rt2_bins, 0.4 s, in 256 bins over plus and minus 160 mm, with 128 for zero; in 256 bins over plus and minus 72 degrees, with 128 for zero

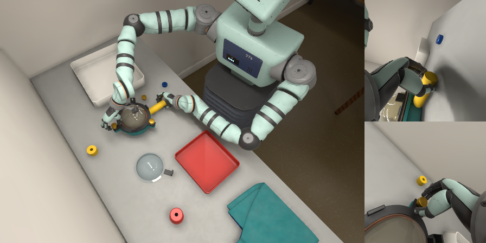R 657 -255 88, -1 1 -100, 97 -25 -1, 32, tips 14 17 105, 17 62 105, 3 62 105. L 406 -215 20, 36 -38 -85, 16 92 -35, 25, tips 13 -19 104, 18 -57 105, 4 -57 105. Base. Camera 809 274 979, -36 -32 -88, -67 74 1

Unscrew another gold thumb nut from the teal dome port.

0 129 128 128 128 128 58 152 128 128 128 128 128 128 128 128 128 128 128 128 128 128 128 222 128 128 128 128 128 128 128 128 128 128 128 128
